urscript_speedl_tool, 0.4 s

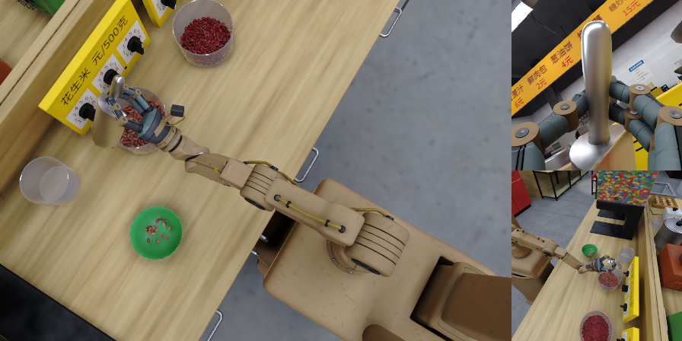R -279 772 296, -66 -62 42, 11 48 87, 10, tips 0 -11 120, 10 14 122, -10 11 121. Camera 1842, 0 98 19, 100 0 0

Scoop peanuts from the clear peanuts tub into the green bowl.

speedl(in_tool([0.003, -0.012, 0.012, 0.00, -0.04, -0.07]), a=5)
rq_move(255)
set_thumb([0.000, 0.000, 0.000])
set_index([0.000, 0.000, 0.000])
set_middle([0.000, 0.000, 0.000])
